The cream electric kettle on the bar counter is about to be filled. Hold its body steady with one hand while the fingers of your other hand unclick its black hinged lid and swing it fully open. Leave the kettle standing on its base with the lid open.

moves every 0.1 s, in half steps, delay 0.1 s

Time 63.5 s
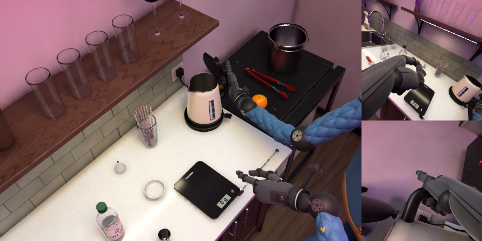C551 R521782544408479533533504594000t569595579i524533567m506535557r487537560e597771445 L547740391491557582599499511000t535422594i530390620m506460565r487462560e590728279

R501496498
R501500498496502502500
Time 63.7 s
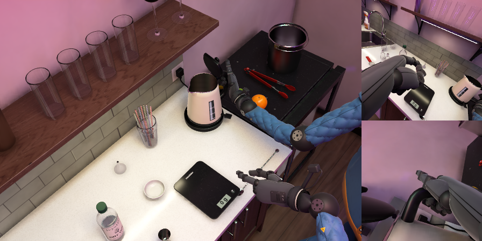C551 R521782544408478533533504594000t569595579i524533567m506535557r487537560e597771445 L547740391491557582599499511000t535422594i530390620m506460565r487462560e590728279

R503504500
R501506498
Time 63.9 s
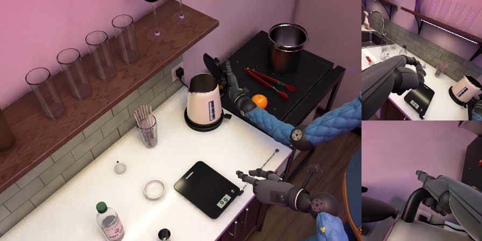C551 R521784544408478534534504594000t569595579i524533567m506535557r487537560e596771445 L547740391491557582599499511000t535422594i530390620m506460565r487462560e590728279

R501506498
R501506498
